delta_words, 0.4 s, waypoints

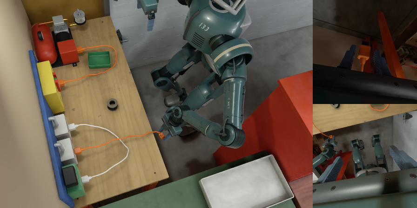R 44 920 832, 0 100 0, -35 0 94, 110. L 181 1441 526, -31 93 -21, 45 -6 -89, 41. Base. Camera 2099, 9 90 43, 100 -10 0

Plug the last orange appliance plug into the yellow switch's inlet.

R right 0 L left 2 down 1 near 1 tipaway 0 B500500500
